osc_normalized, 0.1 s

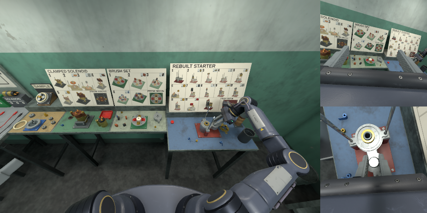R 545 -382 100, 6 51 -86, 99 -13 -1, 22. L 160 385 455, 95 -30 -7, -28 -94 20, 110. Base. Head 0 45. Camera 52 -1 746, 71 0 -71, 0 -100 0

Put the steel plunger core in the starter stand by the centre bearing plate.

[-0.001, 0.001, -0.005, 0.000, 0.000, 0.000, 1.00, 0.000, 0.000, 0.000, 0.000, 0.000, 0.000, -1.00, 0.000, 0.000, 0.000, 0.000, 0.000]
